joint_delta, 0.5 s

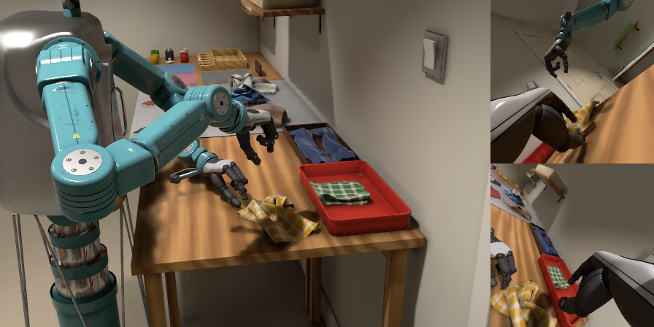R joints 11 68 -5 134 62 -48 12, 447 -245 192, 28 19 -94, 77 53 34, 17, tips 15 25 124, 16 69 126, 6 44 74. L joints 59 22 -105 96 -68 -31 122, 415 -119 30, 36 -64 -68, -34 59 -73, 12, tips 15 -28 124, 15 -66 125, 6 -43 74. Torso joints 294. Base. Camera 193 -1321 603, 18 91 -37, 98 -21 -3

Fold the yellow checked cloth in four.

R499500500500500500500501t500500500i500500500m500500500 L512474508432339560673502t500501501i500498500m500500500
